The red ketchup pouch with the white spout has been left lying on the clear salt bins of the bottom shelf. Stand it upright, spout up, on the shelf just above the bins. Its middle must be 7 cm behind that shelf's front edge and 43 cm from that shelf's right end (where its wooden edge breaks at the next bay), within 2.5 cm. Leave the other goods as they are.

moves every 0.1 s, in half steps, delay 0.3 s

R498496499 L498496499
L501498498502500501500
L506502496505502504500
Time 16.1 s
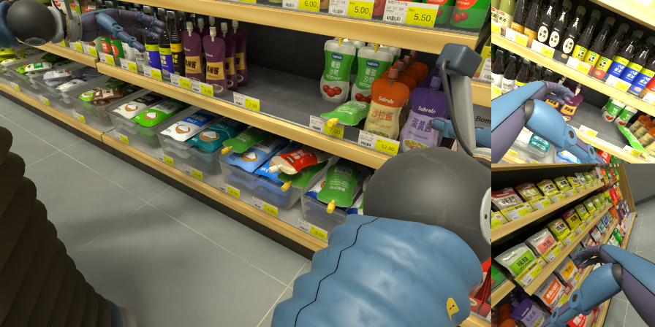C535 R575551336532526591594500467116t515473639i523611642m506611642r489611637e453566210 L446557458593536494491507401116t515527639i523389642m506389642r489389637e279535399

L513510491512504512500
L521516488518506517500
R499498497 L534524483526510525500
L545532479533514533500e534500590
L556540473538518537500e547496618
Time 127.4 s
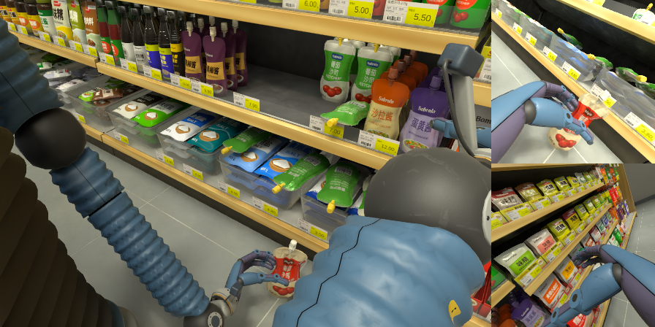C535 R575551336532525591594500467116t515473639i523611642m506611642r489611637e452566210 L518686393592523530531500405057t515494644i523423642m506422642r489422638e411582389

hold
hold
hold
hold
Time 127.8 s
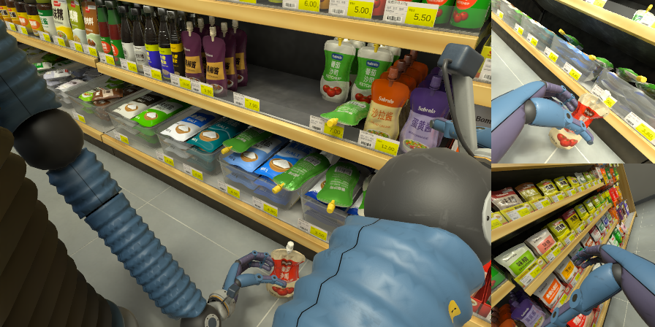C535 R575551336532525591594500467116t515473639i523611642m506611642r489611637e452566210 L517686393592523530531500405057t515494644i523423642m506422642r489422638e410582389

Li500501501
hold
hold
hold
Li500501499
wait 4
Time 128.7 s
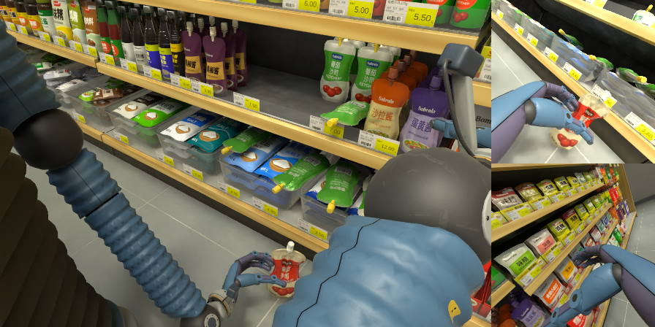C535 R575551336532525591594500467116t515473639i523611642m506611642r489611637e452566210 L517686393593523530531500405056t515494644i523424642m506422642r489422638e410582389

hold
hold
Li501500500
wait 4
Li499499500
hold
hold
hold
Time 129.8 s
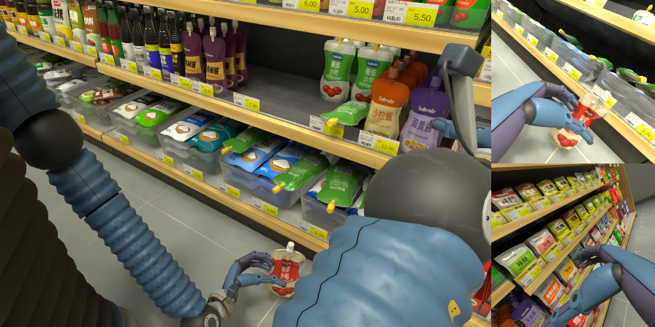C535 R575551336532525591594500467116t515473639i523611642m506611642r489611637e452566210 L517686393593523530531500405057t515494644i524423642m506422642r489422638e410582389

Li500501500
hold
hold
hold
Li500501500
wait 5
Li501501500
hold
hold
hold
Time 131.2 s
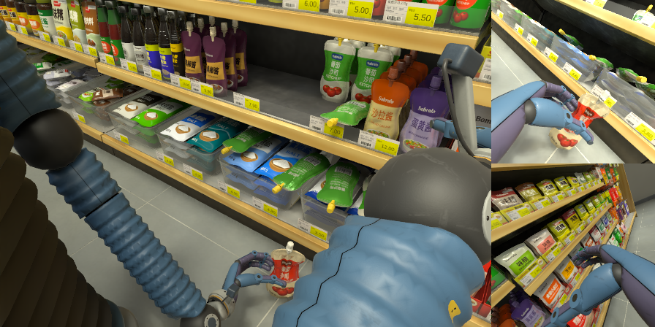C535 R575551336532525591594500467116t515473639i523611642m506611642r489611637e452566210 L517686393593523530531500405057t515494644i523423642m506422642r489422638e410582389

hold
hold
Li499500500
hold
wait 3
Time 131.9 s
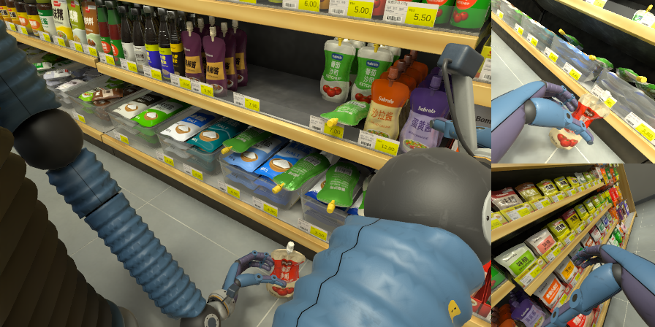C535 R575551336532525591594500467116t515473639i523611642m506611642r489611637e452566210 L517686393593523530531500405057t515494644i523423642m506422642r489422638e410582389

hold
hold
hold
hold
Li501500499
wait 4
Li500501501
hold
Li499501501
hold
hold
hold
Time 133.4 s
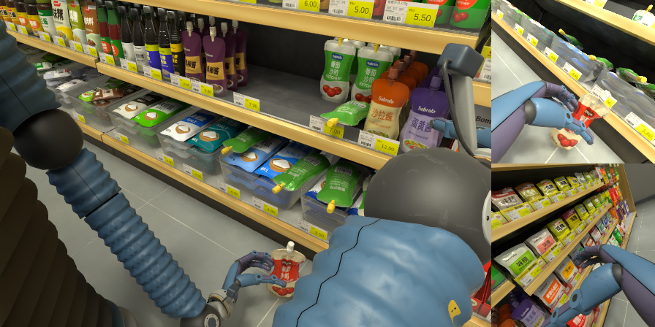C535 R575551336532525591594500467116t515473639i523611642m506611642r489611637e452566210 L517686393593523530531500405057t515494644i523423643m506422642r489422638e410582389

Li500501499
hold
Li500500499
hold
hold
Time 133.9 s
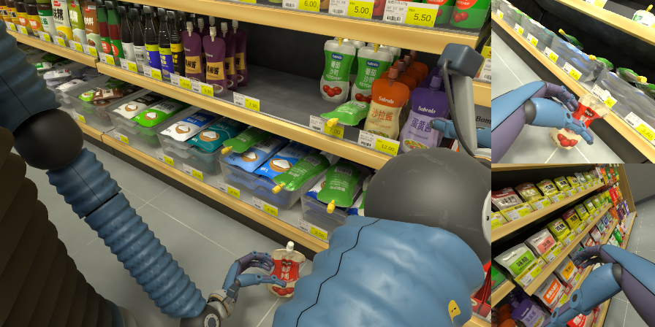C535 R575551336532525591594500467116t515473639i523611642m506611642r489611637e452566210 L517686393593523530531500405056t515494644i523424642m506422642r489422638e410582389

hold
hold
Li501500501
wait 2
Li500501500
hold
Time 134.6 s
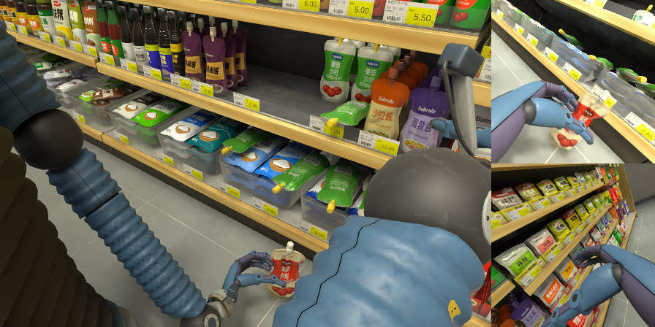C535 R575551336532525591594500467116t515473639i523611642m506611642r489611637e452566210 L517686393593523530531500405057t515494644i523422643m506422642r489422638e410582389

hold
L502498505t500501500r500499500
L504498511t500505499i500496499m500496500r500495500
L509496515t500507499i499493500m500494501r500493500
L513496519m500494500
L520496518i500497500
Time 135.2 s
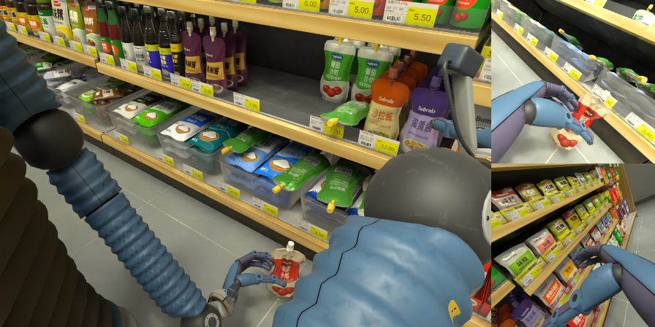C535 R575551336532525591594500467116t515473639i523611642m506611642r489611637e452566210 L518686394593523530531500405059t515496643i523422642m506422642r489421638e410582389

L524496515
L527496508
L524498505
L520496500
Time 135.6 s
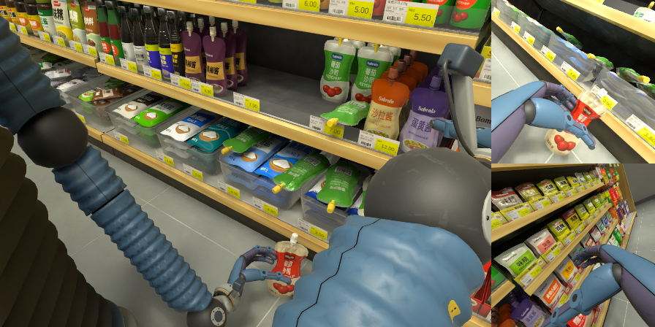C535 R575551336532525591594500467116t515473639i523611642m506611642r489611637e452566210 L522686397593523530531500405071t515501643i523416642m506416642r489415638e413581389

L514496502i500501500
hold
hold
hold
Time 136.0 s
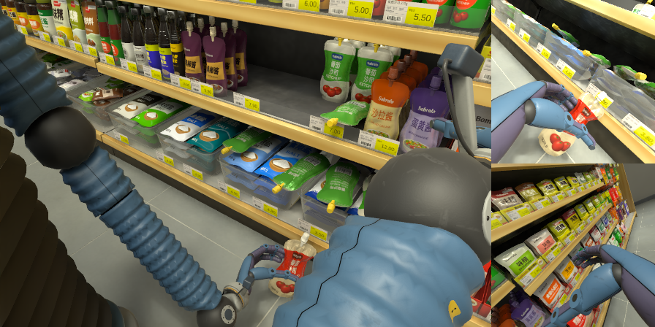C535 R575551336532525591594500467116t515473639i523611642m506611642r489611637e452567210 L526686398593523530531500405071t515501643i523415642m506416642r489415638e418580387

L500496500
hold
hold
hold
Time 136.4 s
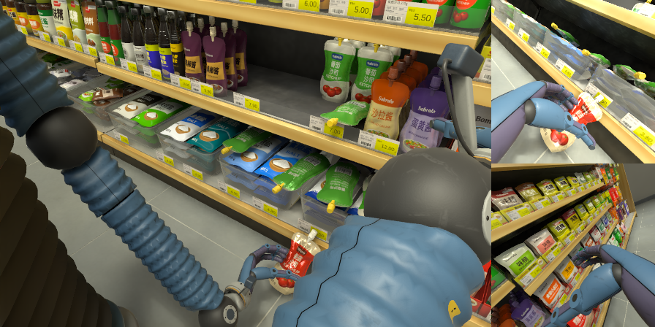C535 R575551336532525591594500467116t515473639i523611642m506611642r489611637e452567210 L526686398593523530531500405071t515501643i523416642m506416642r489415638e418580386

hold
hold
hold
hold
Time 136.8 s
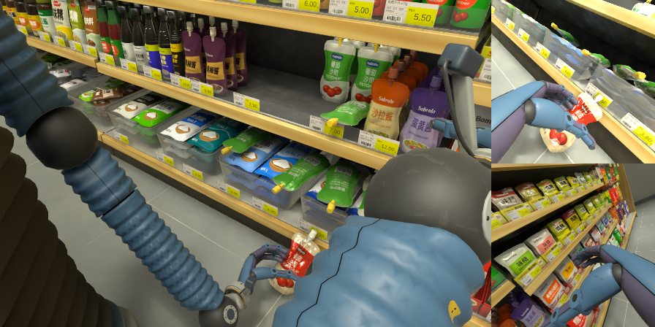C535 R575551336532525591594500467116t515473639i523611642m506611642r489611637e452567210 L527686398593523530531500405071t515501643i523416642m506416642r489415638e418580386

hold
L498496504497500503500t500504499i500496500m500496500r500496500
L497494507493502506500t500507498i500492500m500493500r500492500
L493492515487508509500t500507499m500493500
L491488520480512511500e445500587
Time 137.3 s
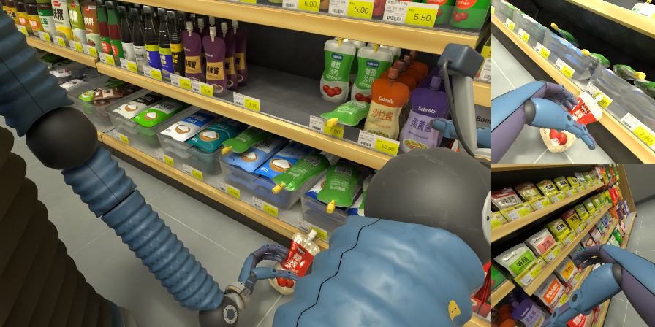C535 R575551336532525591594500467116t515473639i523611642m506611642r489611637e452566210 L526686398592524530531499405072t515502642i523415642m506415642r489414638e417580387

L488486527475514515500e440494598
L489484528473514516500e442490597
L488486530472514518500
L490490531472516518500
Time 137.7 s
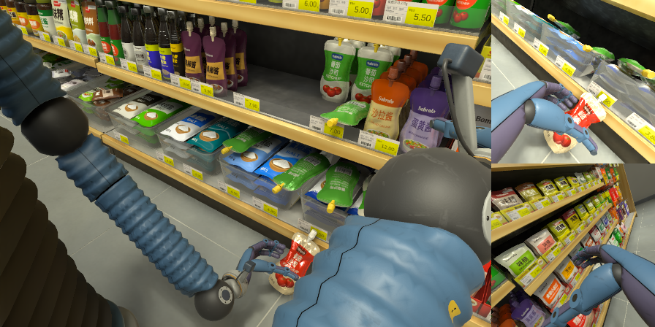C535 R575551336532525591594500467116t515473639i523611642m506611642r489611637e452566210 L525685402591536519525489404086t515509641i523408642m506408642r489408638e406580404

L496494533473516516500
L499502535475514517500
L507510534478512514500
L514516531484510510500
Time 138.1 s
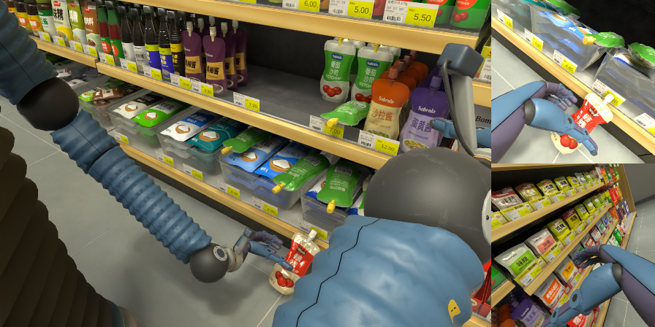C535 R575551336532526591594500467116t515473639i523611642m506611642r489611637e453567210 L523685407587549501518472406086t515509642i523408642m506408642r489408638e396577422

L524520520490508508500
L531518505493504506500
L532512493497502503500e541500482
L527506484
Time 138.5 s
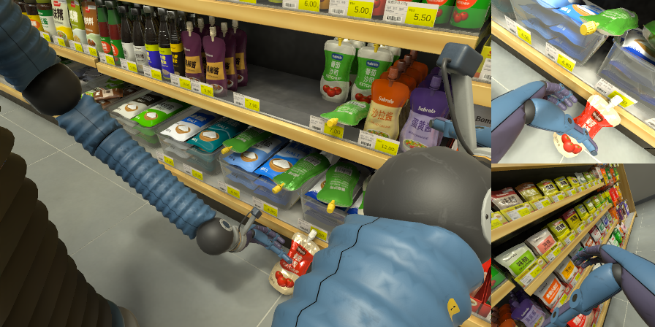C535 R575551336532526591594500467116t515473639i523611642m506611642r489611637e452567210 L525689412582556489514461409086t515509642i523408642m506408642r489408638e398574428

L529502480
L527504479499500502500
L524502480
L519498487500500500500
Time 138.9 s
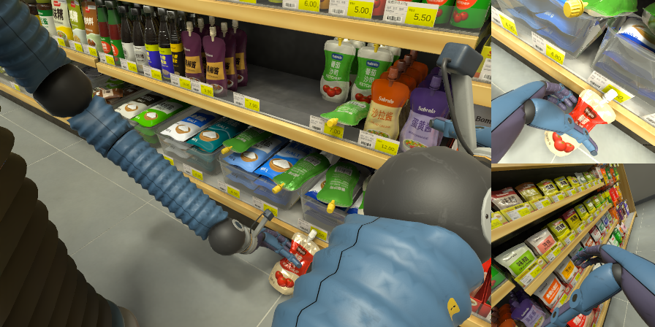C535 R575551336532526591594500467116t515473639i523611642m506611642r489611637e452567210 L532692410581557487513460409086t515509642i523408642m506408642r489408638e405574424

L510498492
hold
hold
hold
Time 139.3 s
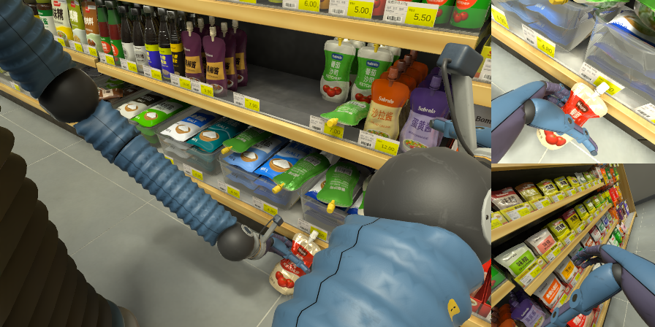C535 R575551336532526591594500467116t515473639i523611642m506611642r489611637e452567210 L536693407581557486513459410086t515509642i523408642m506408642r489407638e408575420

hold
hold
hold
hold
Lr501501500
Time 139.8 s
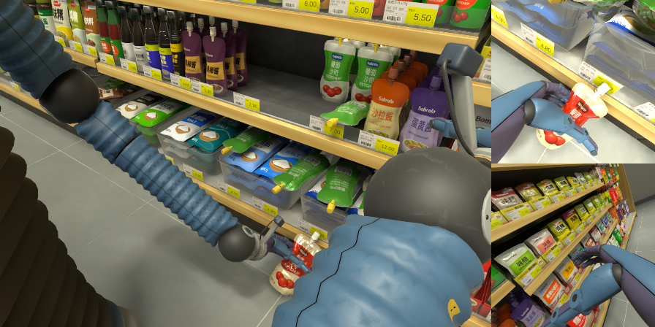C535 R575551336532526591594500467116t515473639i523611642m506611642r489611637e452567210 L536693407581557486513459410086t515509642i523408642m506408642r490407638e409575420

hold
hold
hold
hold
Lr499501500
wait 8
Lr500500499
hold
hold
Lr500501500
hold
Lr500501501
hold
hold
hold
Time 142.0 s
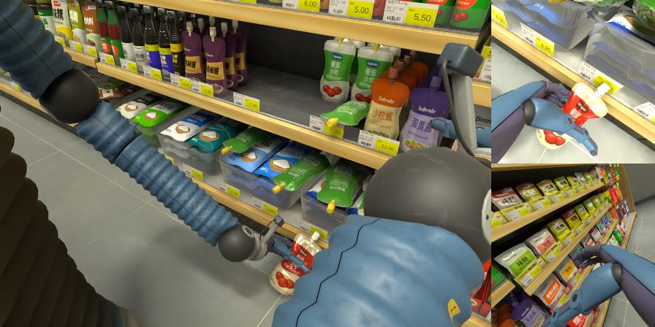C535 R575551336532526591594500467116t515473639i523611642m506611642r489611637e452567210 L536693407581557486513459410086t515509642i523408642m506408642r489407637e409575420

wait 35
Lr500501499
hold
hold
Lr500501500
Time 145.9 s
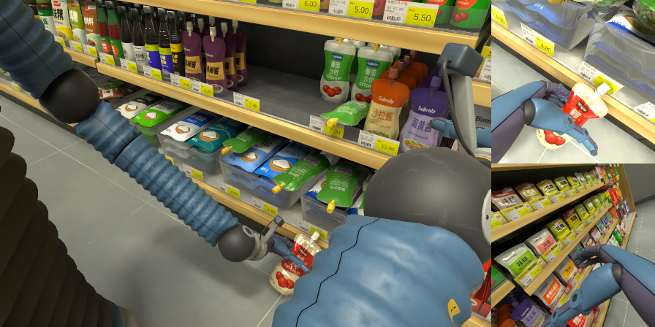C535 R575551336532526591594500467116t515473639i523611642m506611642r489611637e452567210 L536693407581557486513459410086t515509642i523408642m506408642r490407637e409575420

hold
Lr500501501
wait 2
L496502498507506499500
L495506498515510496500
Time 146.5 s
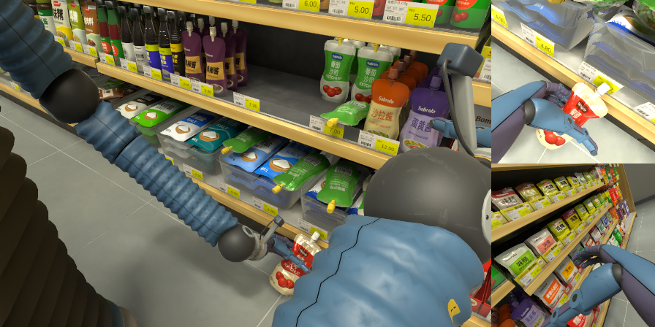C535 R575551336532526591594500467116t515473639i523611642m506611642r489611637e452567210 L536693407581557486513459410086t515509642i523408642m506408642r490408637e409575420

L495508496517512497500r500500501
L500506496517510497500r500499500
L507504494512508499500
L509502491505504498500
